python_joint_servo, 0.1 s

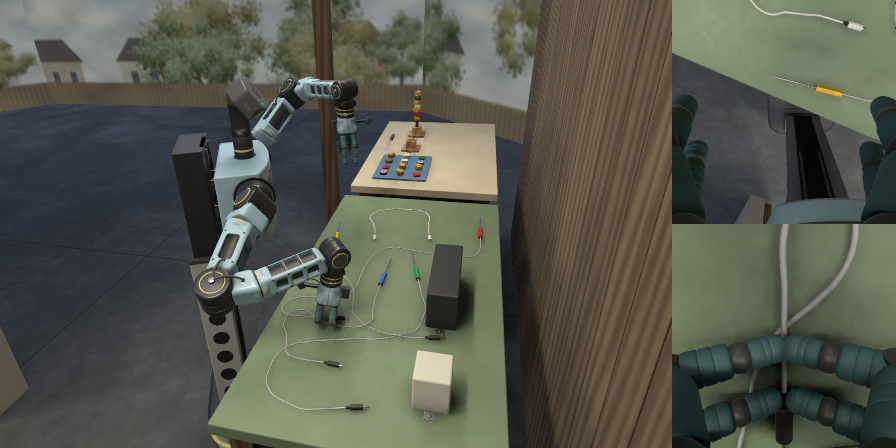R joints -54 53 51 136 -106 107 120, 226 -410 -7, -16 4 -99, 25 97 0, 0, tips 19 -5 108, 19 6 108, -19 9 106, -19 -9 106. L joints 136 37 -104 102 -51 97 -27, 393 119 276, 0 0 -100, 0 -100 0, 112, tips 19 66 131, 19 -66 131, -19 -66 131, -19 66 131. Torso joints 637. Base. Camera 130 -1472 853, 12 88 -47, 99 -16 -5
right.servo_j([-0.936, 0.923, 0.886, 2.366, -1.853, 1.873, 2.088])
right.gripper.move(0.000)
right.move_thumb(0.019, -0.005, 0.108)
right.move_index(0.019, 0.006, 0.108)
right.move_middle(-0.019, 0.009, 0.106)
right.move_ring(-0.019, -0.009, 0.106)
left.servo_j([2.377, 0.637, -1.815, 1.781, -0.895, 1.694, -0.464])
left.gripper.move(0.112)
left.move_thumb(0.019, 0.066, 0.131)
left.move_index(0.019, -0.066, 0.131)
left.move_middle(-0.019, -0.066, 0.131)
left.move_ring(-0.019, 0.066, 0.131)
torso.move(0.637)
base.move(0.000, 0.000, 0.000)

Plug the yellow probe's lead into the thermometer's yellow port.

right.servo_j([-0.932, 0.926, 0.892, 2.366, -1.845, 1.881, 2.091])
right.move_thumb(0.019, -0.003, 0.106)
right.move_index(0.019, 0.001, 0.104)
right.move_middle(-0.019, 0.005, 0.105)
right.move_ring(-0.019, -0.005, 0.105)
left.servo_j([2.377, 0.635, -1.814, 1.778, -0.895, 1.695, -0.464])
